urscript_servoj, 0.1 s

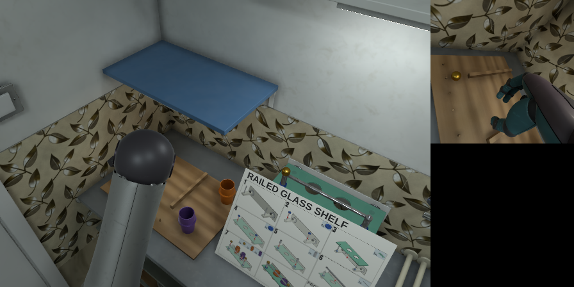R joints -10 37 29 103 -56 12 40, 504 322 987, 0 0 -100, 76 65 0, 34, tips 15 22 125, 23 72 126, 6 72 126, -10 40 66, -21 40 59. Torso joints 742. Base. Camera 24 -288 1834, 59 44 -68, 60 -80 0
servoj([-0.1767, 0.6486, 0.5131, 1.7918, -0.9834, 0.2082, 0.7019])
rq_move(163)
set_thumb([0.015, 0.022, 0.125])
set_index([0.023, 0.072, 0.126])
set_middle([0.006, 0.072, 0.126])
set_ring([-0.010, 0.040, 0.066])
set_little([-0.021, 0.040, 0.059])
set_torso([0.742])
set_base([0.000, 0.000, 0.0000])

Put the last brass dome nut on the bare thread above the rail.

servoj([-0.4340, 0.7434, 0.3578, 1.6774, -1.0286, 0.1823, 0.8347])
set_base([0.000, 0.000, 0.0003])
